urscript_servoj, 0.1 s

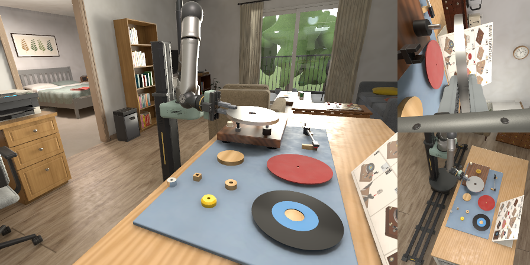R joints 53 41 -10 127 132 81 -76, 440 -397 151, 97 -24 -9, 8 -3 100, 12. Torso joints 527. Base. Camera 663 -1148 343, -41 85 -33, 90 43 -4
servoj([0.9245, 0.7089, -0.1749, 2.2181, 2.3060, 1.4169, -1.3209])
rq_move(227)
set_torso([0.527])
set_base([0.000, 0.000, 0.0000])

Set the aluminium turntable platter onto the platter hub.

servoj([0.9095, 0.7115, -0.1604, 2.2882, 2.2106, 1.5252, -1.3746])
rq_move(255)
